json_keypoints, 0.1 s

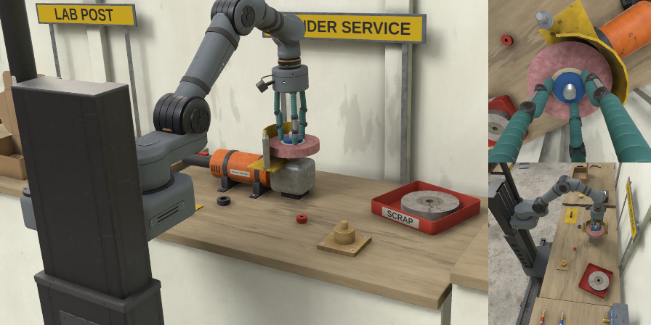R 650 -40 181, 0 0 -100, -17 99 0, 54. Camera -927 -972 753, 77 54 -33, 55 -83 -6
{"arm": {"points": [649.7, -39.9, 300.7, 656.6, -76.5, 180.7, 644.0, -3.4, 180.6]}}

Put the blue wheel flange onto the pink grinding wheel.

{"arm": {"points": [649.8, -40.0, 300.3, 657.4, -81.6, 180.4, 643.1, 1.6, 180.3]}}
